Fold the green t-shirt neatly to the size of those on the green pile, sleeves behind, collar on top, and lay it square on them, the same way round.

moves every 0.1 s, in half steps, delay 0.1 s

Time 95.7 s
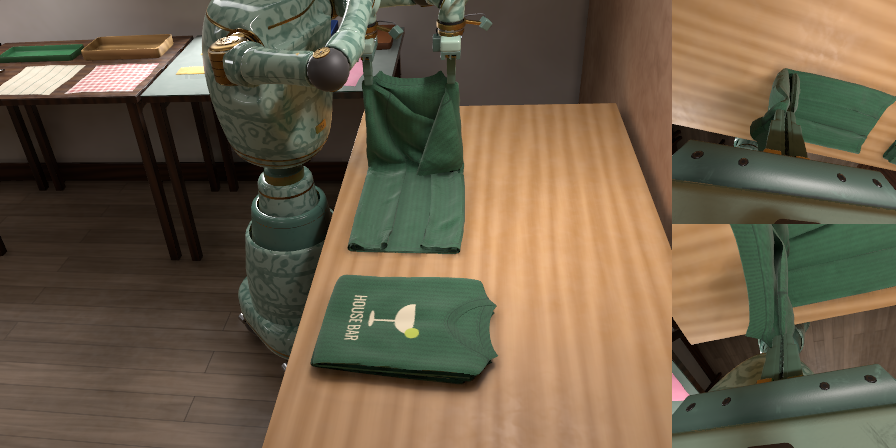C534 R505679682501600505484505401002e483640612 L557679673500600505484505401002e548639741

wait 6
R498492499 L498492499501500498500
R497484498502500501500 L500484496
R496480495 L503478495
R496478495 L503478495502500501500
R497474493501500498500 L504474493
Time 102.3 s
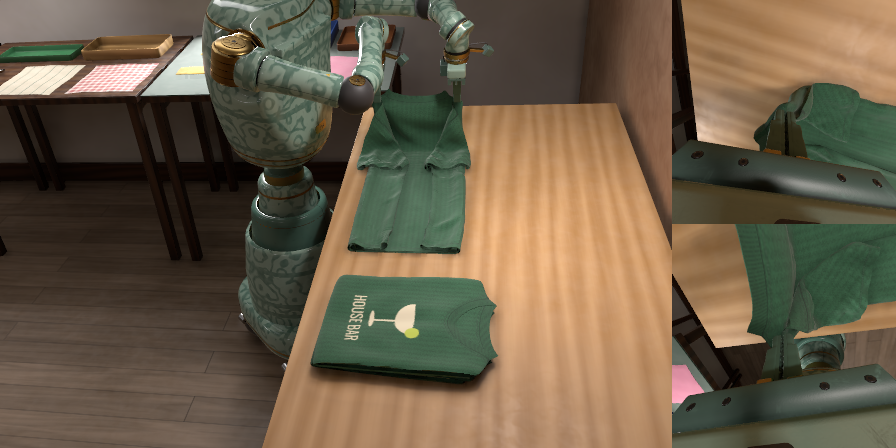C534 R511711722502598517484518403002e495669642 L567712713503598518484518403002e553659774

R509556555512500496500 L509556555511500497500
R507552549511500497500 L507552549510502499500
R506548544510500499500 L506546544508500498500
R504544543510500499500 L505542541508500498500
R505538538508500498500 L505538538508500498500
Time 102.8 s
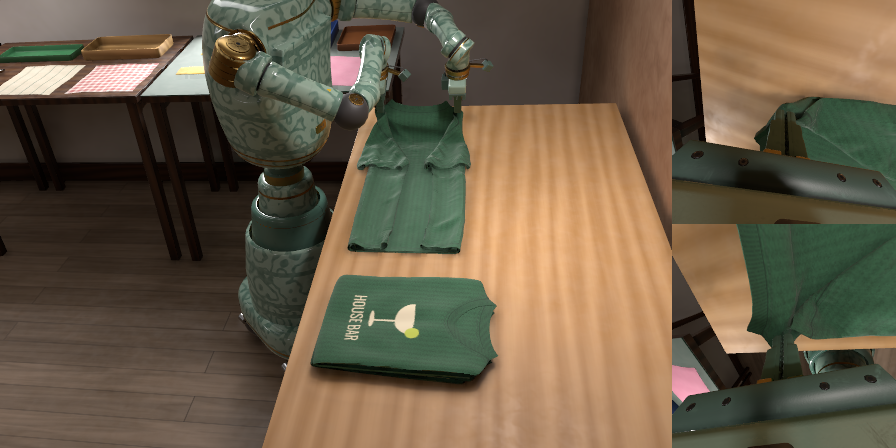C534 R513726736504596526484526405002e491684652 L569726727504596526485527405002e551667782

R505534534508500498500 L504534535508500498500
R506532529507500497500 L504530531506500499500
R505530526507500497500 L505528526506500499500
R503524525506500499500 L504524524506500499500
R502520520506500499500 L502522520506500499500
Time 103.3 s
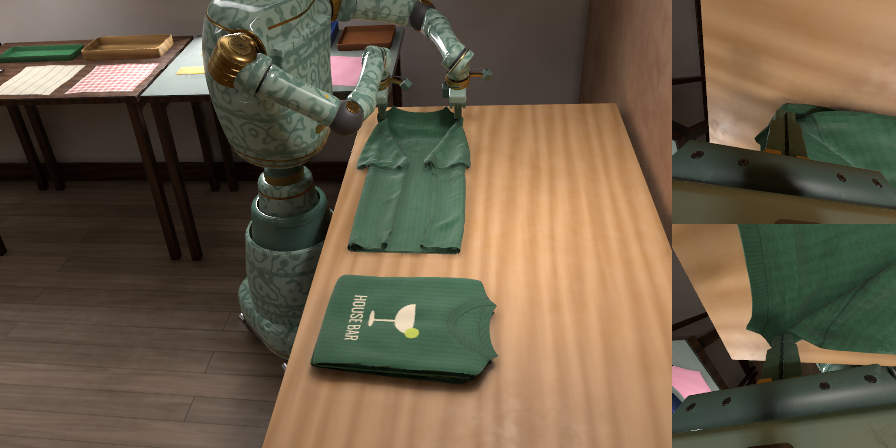C534 R514735744505595532485532406002e487692659 L570735735505595532485533407002e549671786

R501518517506500499500 L503518518
R501518517506500499500 L501516517504500498500
R502516515 L502514515504500498500
R501512514503500499500 L501514514504500500500
R500512512504500500500 L502512513504500500500
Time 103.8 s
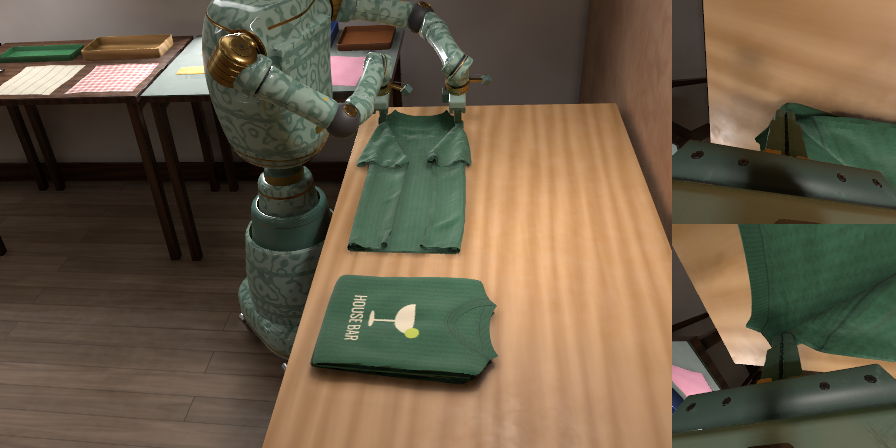C534 R515739749506594535485535408002e485695662 L571739740506593535485536408002e548674788

R501510510 L501510510
R501506506503500499500 L500506507
hold
hold
hold
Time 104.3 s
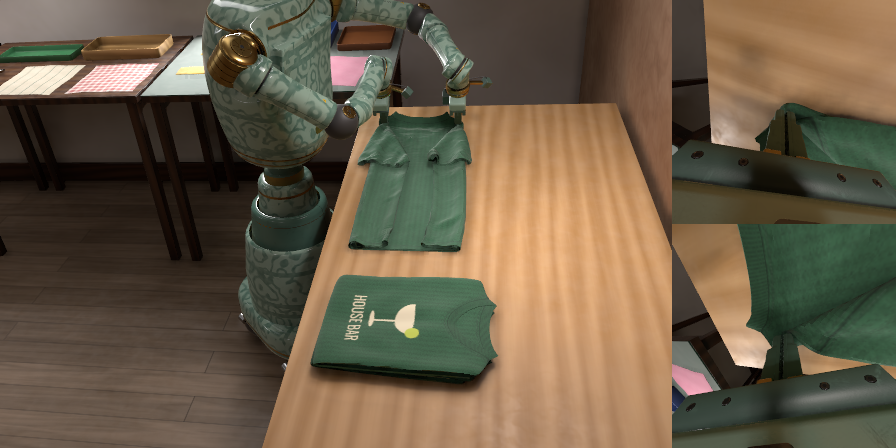C534 R515741750506593537486537408002e484696664 L571741742506593537485537408002e547675789

hold
R500504504 L499504502
R499510506 L500508504
R499510506 L501510506
R500506504500500500510 L500506504500500500510
R501502503500500500509 L499502502500500500509
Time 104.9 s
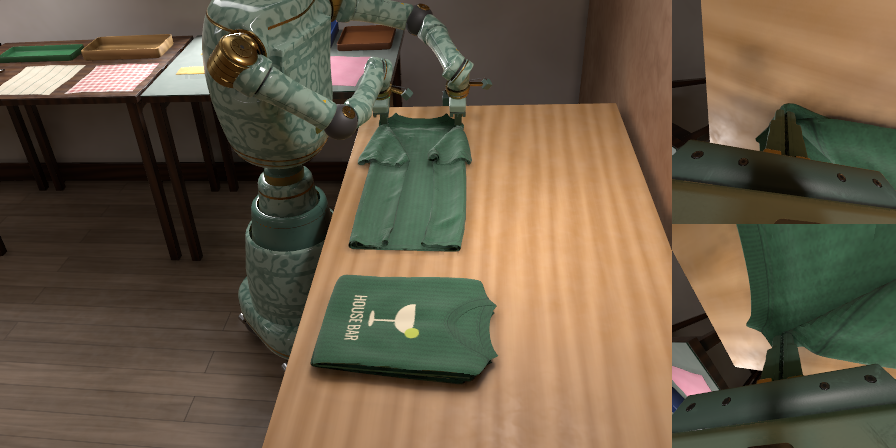C534 R515743751506593537485537408005e484697665 L571743742506593537485537408004e547675789

R500498500500500500510 L500498500500500500510
R500494500 L500496500
R498492499500500500508 L498494499
R498488499498500499500 L498488499
R499482494 L498480496498500499504
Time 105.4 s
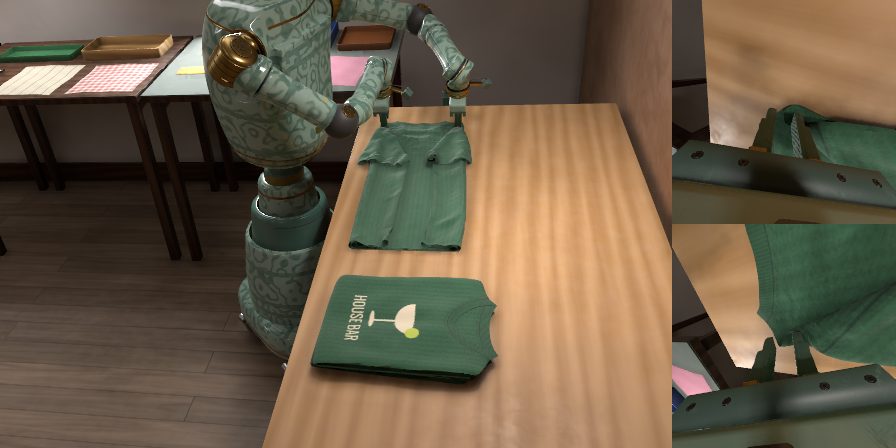C534 R515742751506593537485537408024e484697665 L571742742505593537485537408022e547675789

R498472492497500501500 L498472492497500501500
R497466489497500501504 L497466489497500501500
R497466486497500501500 L497464486497500501500
R496470483494500501500 L498468485496500500500
R497474482490500501500e510484499 L496474483492500502500
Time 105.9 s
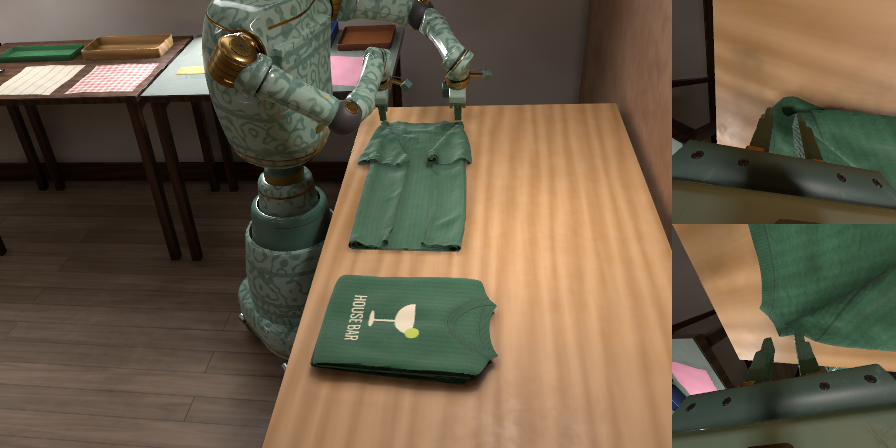C534 R515734748506594534485534407028e487692662 L571734739506594534485534407026e548671789

R497478482487500502500 L497478482487500502503
R496482479485500502500 L495480478485500502500
R494484475482500503500 L494482475483500504500
R494484471483500504500 L494484471483500504500
R494484468483500504500 L494484468485500502500
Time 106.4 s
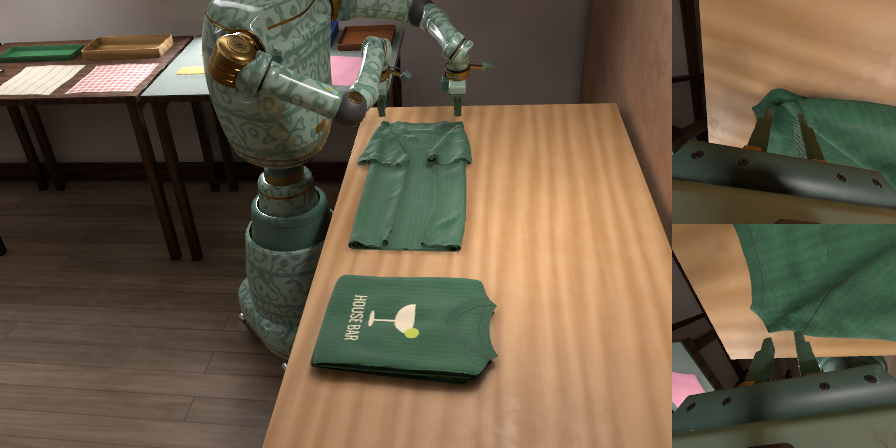C534 R514729742504598521485521403028e491686662 L570729733503598521484521404029e548670791

R493486465485500502500 L493486465485500502500
R493488463485500502500 L494486464485500502500
R494492461483500504500 L494490461483500501500
R494492461483500504500 L494492461485500502500
R494494475490500501500 L494496475489500503500
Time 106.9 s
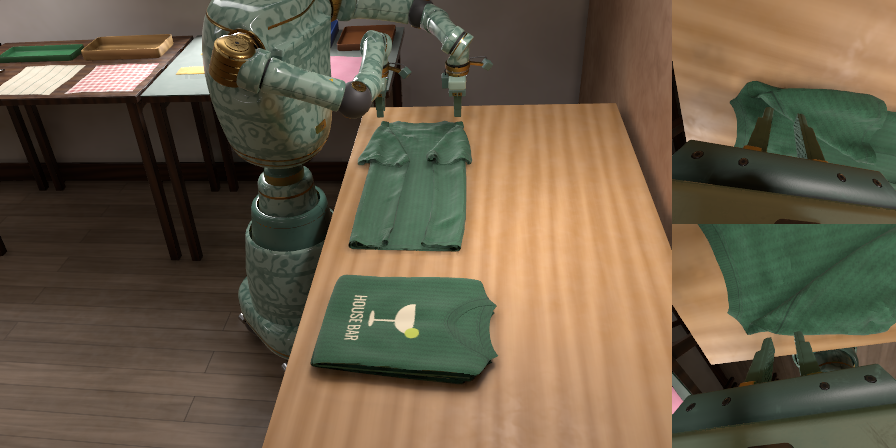C534 R513726733501600508484508402028e494680660 L568726724502600508484508402029e548670790

hold
hold
R500500500
hold
B501495500
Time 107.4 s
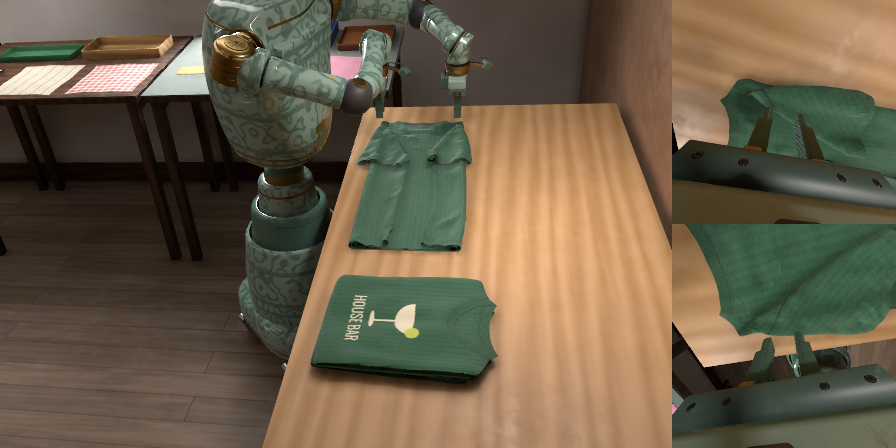C534 R512726731501600505484505401028e495678658 L568726722500600505484505401029e548671789

B503486500
B506476500
R499498494500500500500 B508466500
B510458500
R498500499 L499498497 B511450501
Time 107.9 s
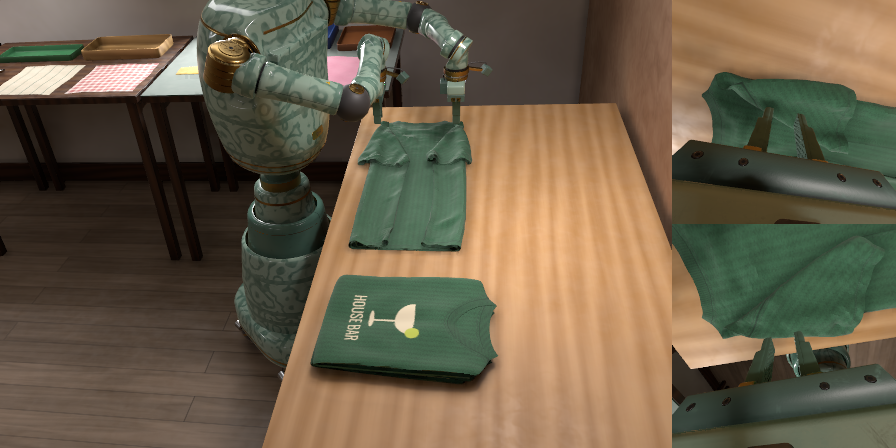C534 R510726720501600505484505401028e493677649 L565726711500600505484505401029e546671780

B513443501
B514438501
B515435500
B516432500
B516431501
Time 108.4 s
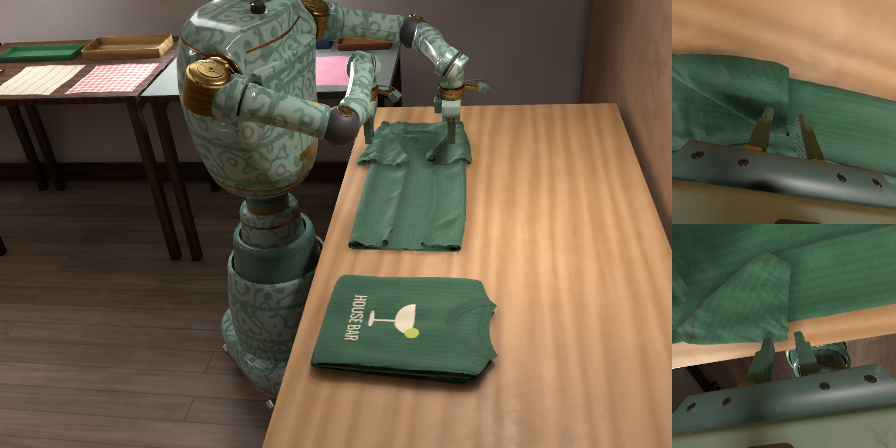C534 R502726689501600505484505401028e486677619 L558726680500600505484505401029e539671750

B515432501
B515435501
B514439501
B513445500
B511451500
